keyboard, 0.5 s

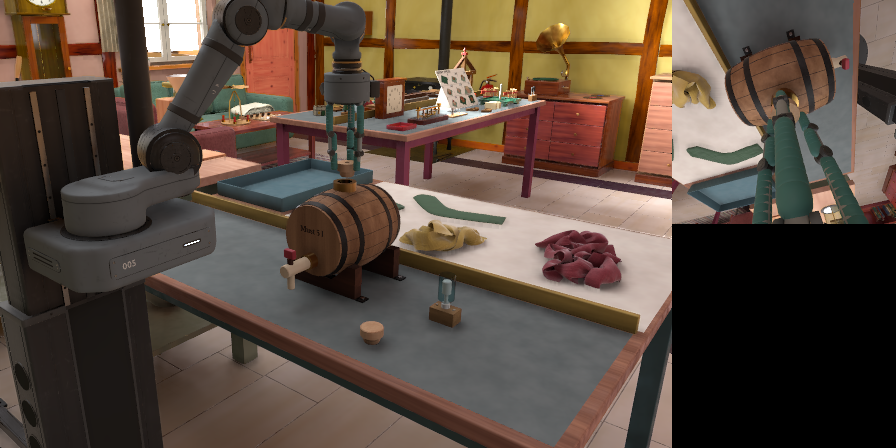R 25 299 1300, 1 100 -1, -25 0 -97, 44. Base. Camera 1382, 0 32 95, 100 0 0

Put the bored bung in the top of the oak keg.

> a4 f20 w1 x10
